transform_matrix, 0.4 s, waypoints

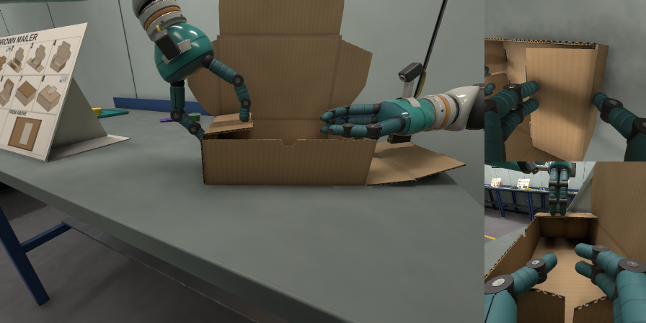R 553 -131 78, -3 99 -15, 100 4 9, 20, tips 0 -18 145, 12 19 146, -12 19 146. L 528 62 86, 2 -48 -88, -4 88 -48, 63, tips 0 41 146, 12 -39 147, -12 -39 147. Base. Head 4 22. Camera 194 7 152, 93 6 -38, 6 -100 0
right matrix: -0.094 0.995 -0.029 0.553 0.143 0.042 0.989 -0.131 0.985 0.089 -0.147 0.078; gripper: 0.020; thumb: 0.000 -0.018 0.145; index: 0.012 0.019 0.146; middle: -0.012 0.019 0.146
left matrix: -0.999 -0.045 0.016 0.528 -0.047 0.879 -0.475 0.062 0.007 -0.475 -0.880 0.086; gripper: 0.063; thumb: 0.000 0.041 0.146; index: 0.012 -0.039 0.147; middle: -0.012 -0.039 0.147
base: 0.000 0.000 0.000
head: 0.062 0.387

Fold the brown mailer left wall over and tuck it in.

right matrix: -0.065 0.997 -0.029 0.552 0.131 0.037 0.991 -0.134 0.989 0.061 -0.133 0.061; gripper: 0.023; thumb: 0.000 -0.020 0.145; middle: -0.012 0.020 0.147
left matrix: -0.998 -0.059 0.013 0.529 -0.060 0.944 -0.326 0.063 0.007 -0.326 -0.945 0.072; gripper: 0.056; thumb: 0.000 0.037 0.145; index: 0.012 -0.036 0.147; middle: -0.012 -0.037 0.147
head: 0.060 0.384
